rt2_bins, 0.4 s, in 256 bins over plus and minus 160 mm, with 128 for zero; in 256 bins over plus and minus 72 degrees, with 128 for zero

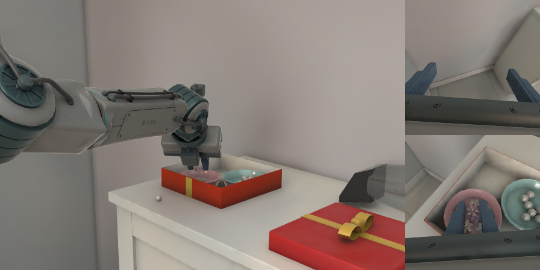R 559 -446 852, 68 28 -68, 38 -92 0, 21. L 655 314 974, 57 -62 -54, -68 -72 11, 110. Camera -283 -964 1138, 84 50 -22, 52 -86 0

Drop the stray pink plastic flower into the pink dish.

0 128 128 120 128 128 128 211 128 128 128 128 128 128 0
